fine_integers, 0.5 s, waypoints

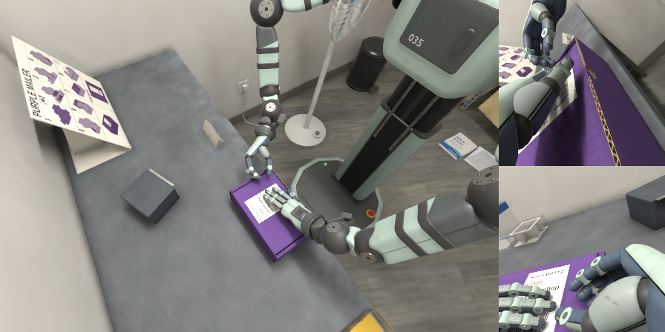R 503 -64 883, 16 92 -37, 97 -21 -11, 18, tips 13 24 104, 17 55 105, 4 54 105, -11 54 102. L 495 61 824, 4 -21 -98, -15 96 -22, 25, tips 47 -87 63, 23 -120 81, 2 -129 86, -14 -121 80. Base. Camera 720 200 1510, -27 -43 -86, -85 53 0
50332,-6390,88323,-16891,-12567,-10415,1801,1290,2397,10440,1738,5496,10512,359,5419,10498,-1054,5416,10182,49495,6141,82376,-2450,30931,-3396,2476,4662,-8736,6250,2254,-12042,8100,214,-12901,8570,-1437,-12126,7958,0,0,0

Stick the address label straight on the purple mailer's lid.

50282,-6346,87674,-16895,-12498,-10288,1767,1289,2310,10405,1775,5418,10548,367,5460,10483,-1357,6340,10395,47544,8823,81717,-2335,31129,-2892,1003,4677,-8699,6308,2241,-12117,8124,868,-11754,9582,-1437,-12126,8158,9,-8,2
